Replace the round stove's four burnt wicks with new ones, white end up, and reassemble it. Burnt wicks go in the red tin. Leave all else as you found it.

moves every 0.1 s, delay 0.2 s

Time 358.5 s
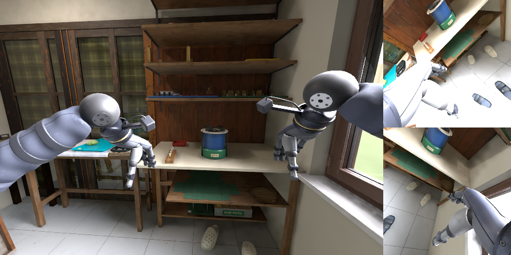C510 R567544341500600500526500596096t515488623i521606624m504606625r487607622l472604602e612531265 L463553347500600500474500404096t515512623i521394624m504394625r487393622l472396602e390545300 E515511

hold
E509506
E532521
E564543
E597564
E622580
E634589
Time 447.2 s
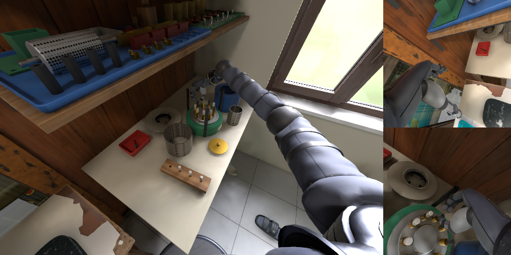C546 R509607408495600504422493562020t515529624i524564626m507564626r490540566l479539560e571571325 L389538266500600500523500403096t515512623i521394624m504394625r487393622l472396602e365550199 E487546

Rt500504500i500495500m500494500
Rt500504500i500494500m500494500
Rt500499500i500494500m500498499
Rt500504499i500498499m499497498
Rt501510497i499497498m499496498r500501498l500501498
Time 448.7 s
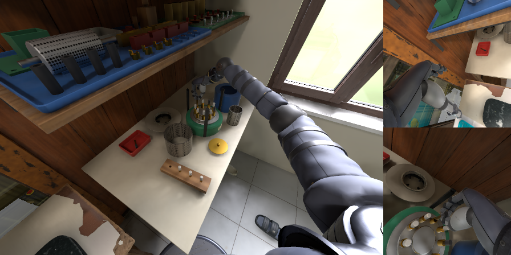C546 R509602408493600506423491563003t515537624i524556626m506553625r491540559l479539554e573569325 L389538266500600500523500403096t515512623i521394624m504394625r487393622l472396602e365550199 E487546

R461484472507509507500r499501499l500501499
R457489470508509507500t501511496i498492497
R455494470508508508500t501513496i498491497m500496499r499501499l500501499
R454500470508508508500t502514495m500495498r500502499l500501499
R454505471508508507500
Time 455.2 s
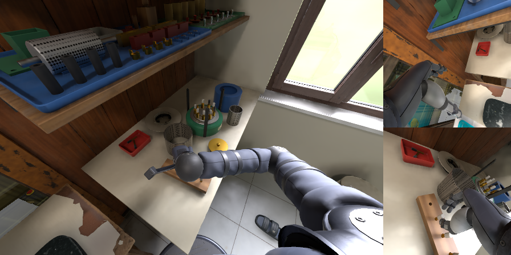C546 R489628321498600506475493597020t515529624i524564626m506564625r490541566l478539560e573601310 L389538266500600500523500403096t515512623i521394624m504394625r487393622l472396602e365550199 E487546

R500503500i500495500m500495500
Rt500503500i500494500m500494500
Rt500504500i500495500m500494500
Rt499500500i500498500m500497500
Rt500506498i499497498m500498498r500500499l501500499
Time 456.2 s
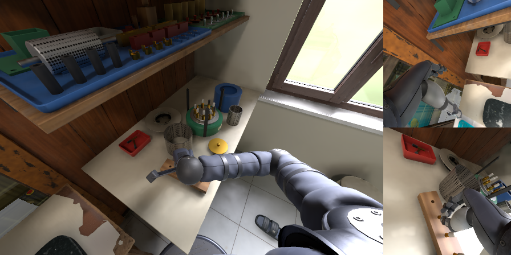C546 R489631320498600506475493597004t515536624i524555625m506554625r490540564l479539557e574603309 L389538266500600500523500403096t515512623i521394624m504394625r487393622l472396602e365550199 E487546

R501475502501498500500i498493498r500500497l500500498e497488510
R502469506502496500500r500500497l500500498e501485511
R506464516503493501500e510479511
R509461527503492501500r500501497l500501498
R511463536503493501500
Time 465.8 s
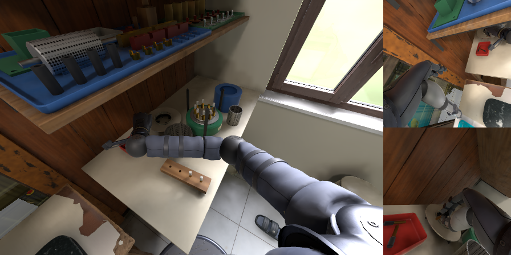C546 R439615362488579560484439578003t515537623i523554625m506556625r490543556l478542551e529593313 L389539266500600500524500403096t515512623i521394624m504394625r487393622l472396602e365551199 E487546

R485518493502497501500
R495510497
hold
hold
hold
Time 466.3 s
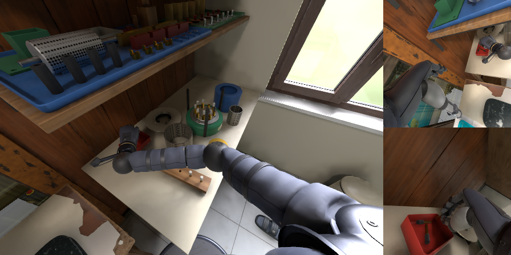C546 R428624358485576563481435574003t515537623i523554625m506556625r490543556l478542551e522594309 L389538266500600500523500403096t515512623i521394624m504394625r487393622l472396602e365550199 E487546

R499509500
R499518499t500508498i499496499m500495498
R499521498t500503499i500499499m500498499
R500518499t500499500i500501500m500501500
R500511499t500498500i500502500m500502500
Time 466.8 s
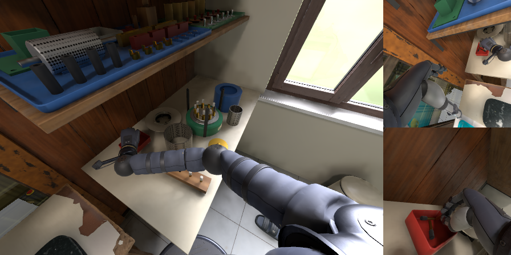C546 R428629358485577562481436574004t515536624i523554625m506556625r490543556l478542551e521596308 L389538266500600500523500403096t515512623i521394624m504394625r487393622l472396602e365550199 E487546

Rt500497500i500503500m500503500
Rt500496500i500504500m500504500
Rt500494500i500509500m500507500r500498504l500498503
Rt500496500l501497505
Rr500498507l501498506
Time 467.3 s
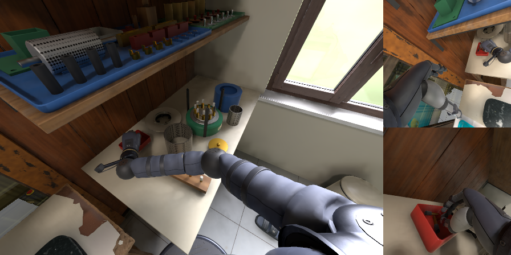C546 R428633358484577562481436574015t515531624i524560625m506561625r490543556l478542551e520598306 L389538266500600500523500403096t515512623i521394624m504394625r487393622l472396602e365550199 E487546

Rr500500504
Rr500500502l500500504
Rr500500502l500500502
Rr500500502l500500502
Rr500500502
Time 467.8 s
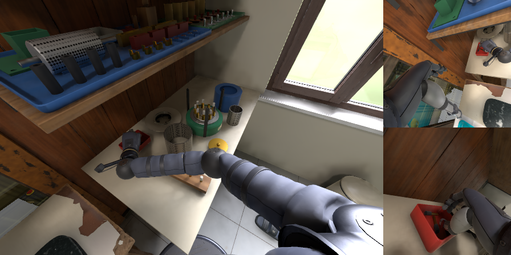C546 R428633358484577562481436574021t515529624i524565625m506565625r490541563l478539558e520598306 L389538266500600500523500403096t515512623i521394624m504394625r487393622l472396602e365550199 E487546

R501496497r500500502
R503490492
R504488491499500500500r500499501
R504490492497501499500
R511491491494502499500e508497506
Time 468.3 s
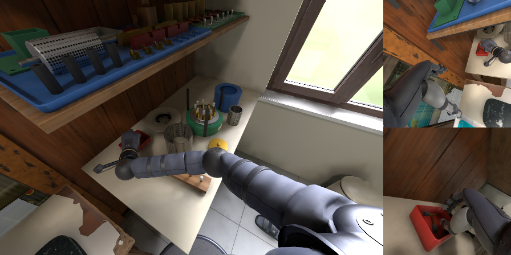C546 R429630356484577562481436574022t515529624i524565625m506565625r490541566l478540559e521598307 L389538266500600500523500403096t515512623i521394624m504394625r487393622l472396602e365550199 E487546

R522492488491504498500e517499509
R534493482488504497500e525504509
R542494476487503497500e532507507
R546496474487503497500e535508505
R546498473486502497500e534508503
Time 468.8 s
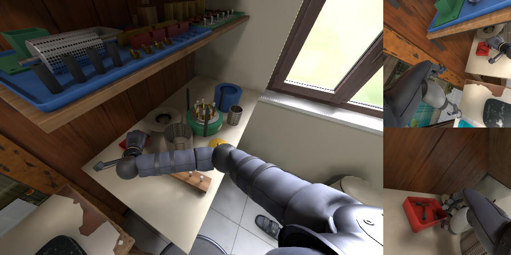C546 R443626346491587548484451586022t515529624i524565625m506565625r490540566l478540559e533599311 L389538266500600500523500403096t515512623i521394624m504394625r487393622l472396602e365550199 E487546

R545499472486501497500e534508501
R545500471487501498500e533508499
R546499472488502498500e533508497
R547498474489503498500e532507495
R548497475490504498500e532506494
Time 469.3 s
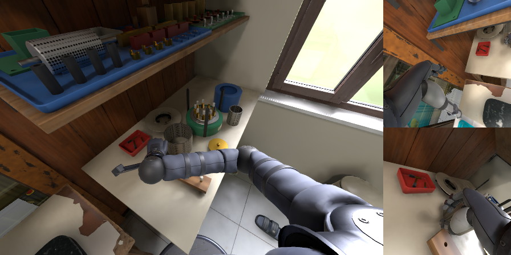C546 R466625331495596528484472595022t515529624i524565625m506565625r490540566l478540559e549602312 L389538266500600500523500403096t515512623i521394624m504394625r487393622l472396602e365550199 E487546

R548496477492505498500e531503495
R539496481493505499500e526477514
R530497487495506499500e520457528
R525499491496506499500e515458524
R522500492496505499500e512469515
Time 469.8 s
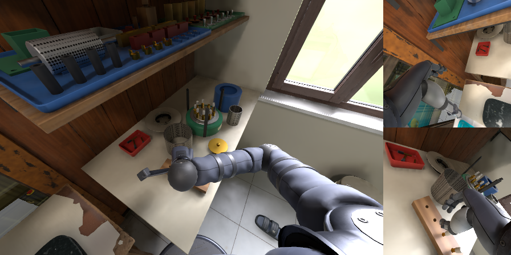C546 R490623319498599513491486599022t515529624i524565625m506565625r490540566l478540559e566601312 L389538266500600500523500403096t515512623i521394624m504394625r487393622l472396602e365550199 E487546

R518502494496505499500e509480508
R512504496496505499500e505488504
R505503498498503500500e502495502
Re500499501
R500500500
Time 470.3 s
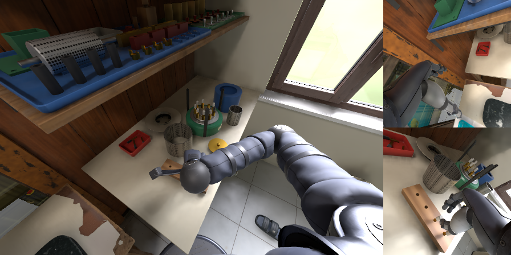C546 R499625315500600507501493600022t515529624i524565625m506565625r490540566l478540559e572585320 L389538266500600500523500403096t515512623i521394624m504394625r487393622l472396602e365550199 E487546

hold
R500502500
R500508500
R500514500t500504500i500496500m500495500
R500515500
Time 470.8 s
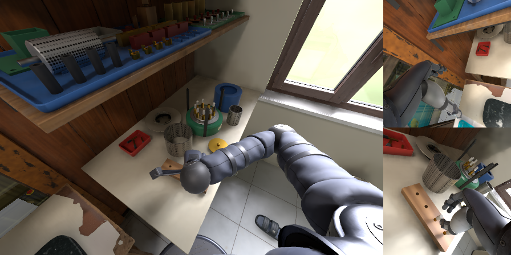C546 R499626315500600507501493600022t515529624i524565625m506565625r490540566l478540559e572586320 L389538266500600500523500403096t515512623i521394624m504394625r487393622l472396602e365550199 E487546

R500513500i500496500m500495500
R500507500t500503500i500496500m500495500
Ri500496500m500495500
Rt500503500i500496500m500495500
Rt500503500i500495500m500495500
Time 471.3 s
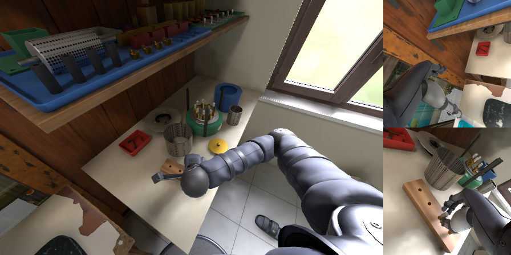C546 R500631315500600507501493600010t515534624i524559625m506557625r490540566l478540559e573588318 L389538266500600500523500403096t515512623i521394624m504394625r487393622l472396602e365550199 E487546

Rt500503500i500495500m500495500
Rt501500500i500499500m500499500
Rt501506498i499498499m500498498r500500499
Rt501512496i499496498m500496497r500500497l501500497
R500498500t501515495i498494497m500494496
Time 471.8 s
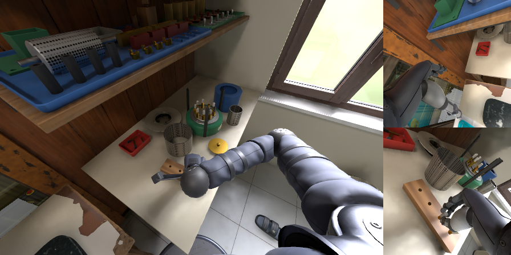C546 R499631315500600507501493600006t515534624i524556626m506554626r490540566l478540559e573588318 L389538266500600500523500403096t515512623i521394624m504394625r487393622l472396602e365550199 E487546

R501491500t501513496m500495497r500500497
R501484500i498492497m500495498r500500497l501500498
R500480502498500500500l500500498e498487506
R500477507497499500500m499495498r500500497l500500498e501475510
R501472516496498500500r500500497l500500498e507457514
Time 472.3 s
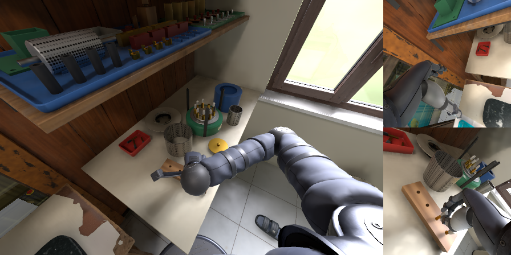C546 R500625315500600506501494600003t515537624i524557625m507553625r490540561l479540555e573585320 L389538266500600500523500403096t515512623i521394624m504394625r487393622l472396602e365550199 E487546

R502468526495498500500e513444513
R502467536496499500500r500501498l500501498e517450507
R501470542498499500500e516468501
R501476546e512482498
R501481549501501500500r499501499l500501499e509486499
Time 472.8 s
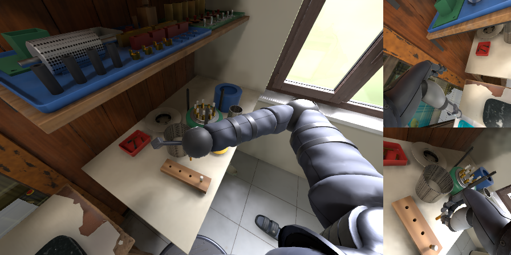C546 R500609331500600499498501600002t515537624i524556625m506552624r490540558l479541552e580562325 L389538266500600500523500403096t515512623i521394624m504394625r487393622l472396602e365550199 E487546

R503485551503501500500e505488499
R504488551503501500500
R506490551504502501500t500512496i498491497m500497498r500501499
R509491550504502501500
R512491549504501500500
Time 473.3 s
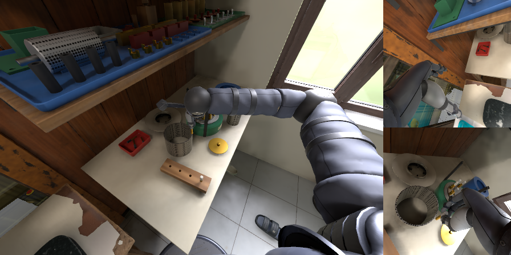C546 R502600359500600503500497600002t515537624i524556625m506552624r490541557l478542552e583556324 L389538266500600500523500403096t515512623i521394624m504394625r487393622l472396602e365550200 E487546

R515491547504501500500
R517490546503501500500
R519489544502501500500
R521489541502501500500
R522490540502500500500
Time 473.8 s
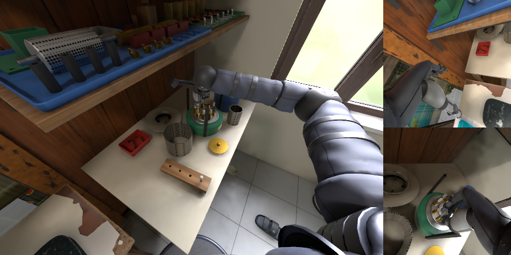C546 R509595383500600507502493600002t515537623i524556626m506552624r490542556l478542551e584555324 L389538266500600500523500403096t515512623i521394624m504394625r487393622l472396602e365550200 E487546

R524491541
R525494539
R521500531
R515506522e497501501
R509511513e499503500
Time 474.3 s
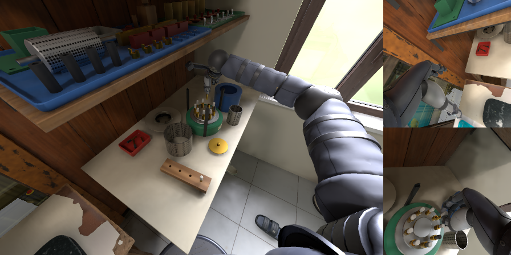C546 R523591406500600509502491600002t515537623i524556626m506552624r490542556l478542551e583554324 L389538266500600500523500403096t515512623i521394624m504394625r487393622l472396602e365550200 E487546

R505512507501499500500e500504500
R502509502e502503499
hold
Rt501511496m500497499r500501499l500500499
hold
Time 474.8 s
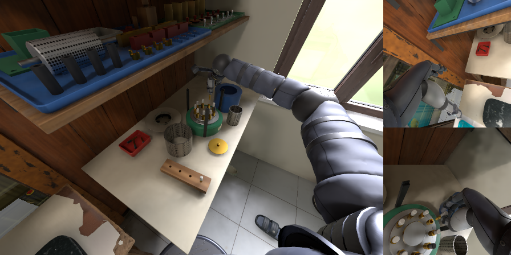C546 R526596410500600509501491600002t515537623i524556626m506552624r490542556l478542551e583555324 L389538266500600500523500403096t515512623i521394624m504394625r487393622l472396602e365550199 E487546

hold
R501508500500500501500
R501516501
R501518501499500501500
R500516500499500501500
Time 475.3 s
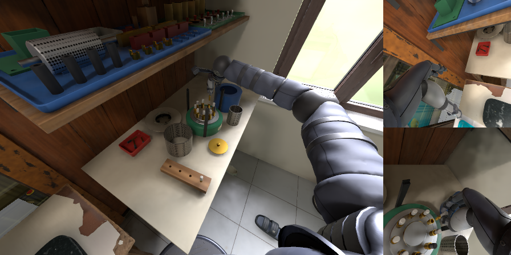C546 R526599411499600509501491600002t515537623i524556626m506552625r490543555l478542551e583557324 L389538266500600500523500403096t515512623i521394624m504394625r487393622l472396602e365550199 E487546

R500513500500500501500
R500511500
R501511500i498490496
R500511499
R500511499
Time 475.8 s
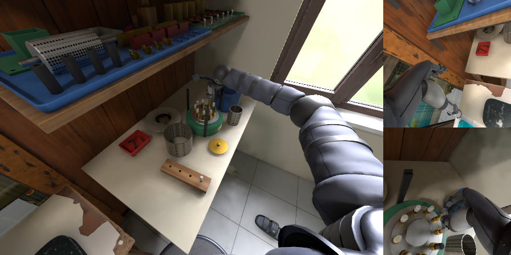C546 R526606411498600509501491600002t515537623i524556626m506552625r490543555l478542551e583560324 L389538266500600500523500403096t515512623i521394624m504394625r487393622l472396602e365550199 E487546

R500510500
R500506500
hold
hold
R500500500t502509497i498493497m500498499
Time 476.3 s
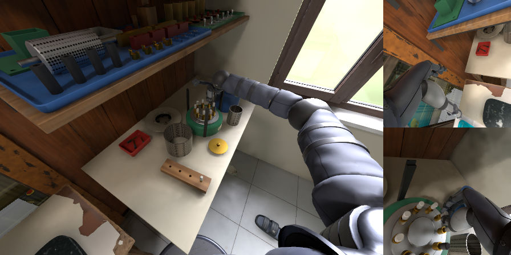C546 R526611410498600509501491600002t514537623i524556625m506552625r490543555l478542551e583563323 L389538266500600500523500403096t515512623i521394624m504394625r487393622l472396602e365550199 E487546

R500501500t501503499i499498499m500499500
Rt500499500i500501500m500501500
Rt500498500i500502500m500502500
Rt500497500i500503500m500504500
R500499500t500496500i500504500m500505500
R500492500t500493500i500507500m500511500r500499504l501499504
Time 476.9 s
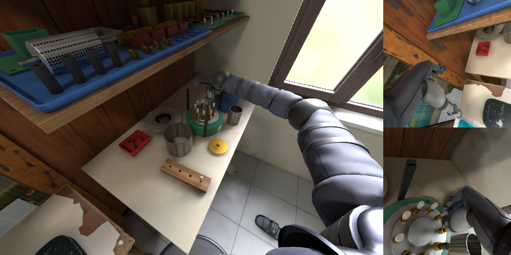C546 R526611411498600509501491600006t514535624i524558625m506554625r490543555l478542551e583563323 L389538266500600500523500403096t515512623i521394624m504394625r487393622l472396602e365550199 E487546

R500484500500499500500t500495501l500499503
R500482498499494500500t501497501r500498507l501498506
R501484494499489500500r500499503l500499503
R501488491499485499500r500500502e514491495
R502491490499483499500m501500501r500500502l500500502
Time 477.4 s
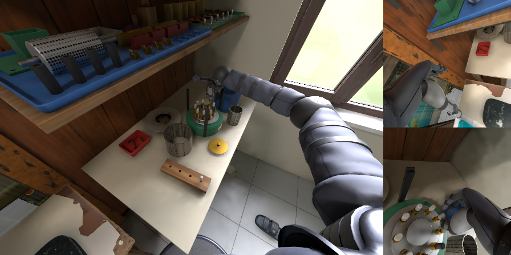C546 R526606410498600508497492600022t514528624i524565625m506565625r490541560l478540554e584561323 L389538266500600500523500403096t515512623i521394624m504394625r487393622l472396602e365550199 E487546

R503494489500482500500
R505496489500482500500r500500502
R506498489500482500500r500500502l501500502
R506499489501482500500
R506501489501482500500
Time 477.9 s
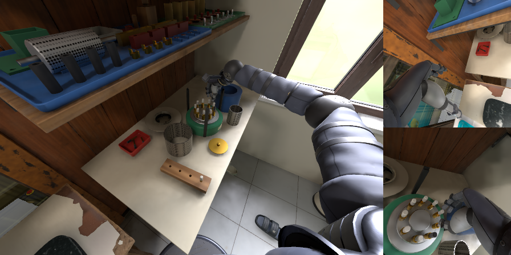C546 R527601404497600506463493592022t515528625i524566625m507565626r490541564l478539558e594559319 L389538266500600500523500403096t515512623i521394624m504394625r487393622l472396602e365550199 E487546

R506502489500482500500r500500501
R506503488500482500500
R505504488500482500500
R503505491500483499500
R502507494499486499500
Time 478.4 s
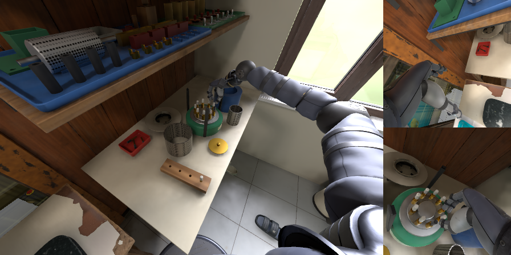C546 R530601398495600506436492576022t515528625i524566625m507565626r490541566l479539560e599560316 L389538266500600500523500403096t515512623i521394624m504394625r487393622l472396602e365550199 E487546

R501505497499492500500
hold
hold
hold
R500507500
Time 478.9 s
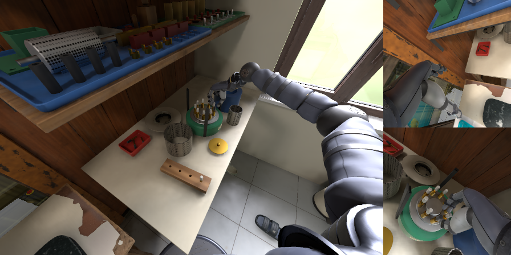C546 R531604395494600504422493562022t515528625i524566625m507565626r490541566l479539560e599563315 L389538266500600500523500403096t515512623i521394624m504394625r487393622l472396602e365550199 E487546

R500514500t500505500i500496500m500495500
R500516500t500506500i500495500m500494500
R500513500i500495500m500494500e500500500
R500508499t500505500i500494500m500494500e500499500
Rt500505500i500494500m500494500
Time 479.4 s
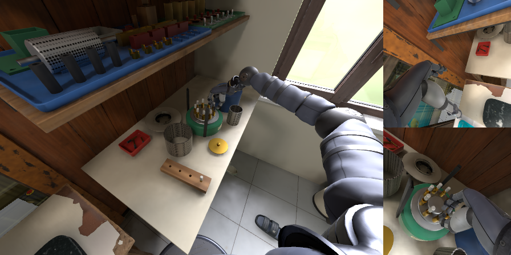C546 R531609395494600504422493562014t515533625i524562626m507561626r490541566l479539560e599564315 L389538266500600500523500403096t515512623i521394624m504394625r487393622l472396602e365550199 E487546

Rt500505500i500494500m500494500
Rt500500499i499494500m500499499
Rt500505498i499498499m499497498
Rt501512496i499497498m499494497r500500498l500500498
Rt501514496i499497498r500500497
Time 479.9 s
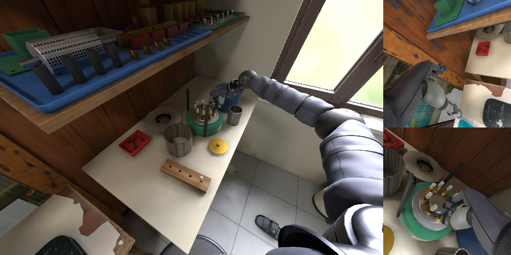C546 R531611395494600504422493562006t515535625i524556626m507556627r490541566l479539560e599565315 L389539266500600500524500403096t515512623i521394624m504394625r487393622l472396602e365551199 E487546

Rt501512497i499495498l501500497
R500498500r500500497
R500492500t500510497r500500497l501501497
R500485500
R500478500m500494497r500500497l500500498
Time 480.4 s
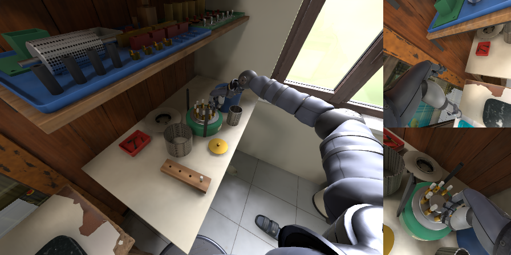C546 R531611395494600504422493562003t515537625i524556626m506555626r490541563l479539557e599565315 L389539266500600500523500403096t515512623i521394624m504394625r487393622l472396602e365550199 E487546

R497474499501501501500l500500498
R490475498502503502500r500501497l500500498
R481479496502504503500
R468482493503505503500r499501498l500501498
R458485491504506504500
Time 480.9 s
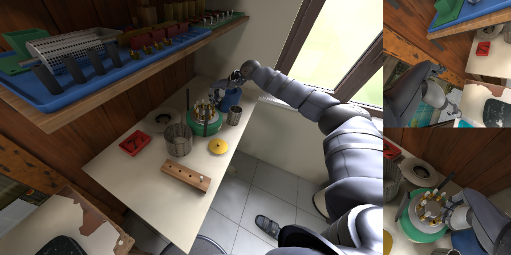C546 R528598395492599506424490564003t515537625i524556626m506555626r491541558l479540553e599561315 L389539266500600500523500403096t515512623i521394624m504394625r487393622l472396602e365550199 E487546

R452488489504506505500e486495509
R451492488505506505500i498494498r500501499l500501499e485496509
R451496486505507505500
R451499485505508505500
R451501483506509505500
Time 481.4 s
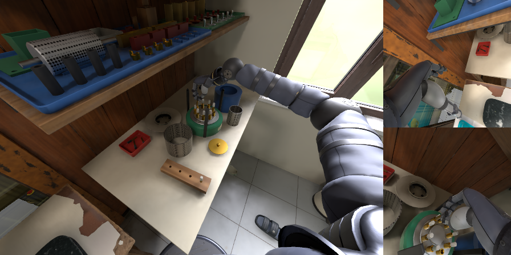C546 R504592389486598516433479571003t515537625i524556626m506555626r490542556l478542551e592559320 L389539266500600500523500403096t515512623i521394624m504394625r487393622l472396602e365550199 E487546

R452503481506509505500
R453505480507510505500
R453507479508511505500e464517508
R454510478508511505500e458517507
R454511478508510505500
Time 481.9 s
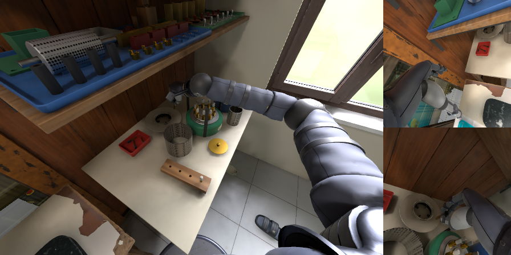C546 R479593381481594528447466577003t515537625i524556626m506555626r490542556l478542551e579565325 L389538266500600500523500403096t515512623i521394624m504394625r487393622l472396602e365550199 E487546

R455513478508510504500
R456515478508509504500
R456517478508508503500e449518493
R456520479507507503500e448514490
R459525481507507503500
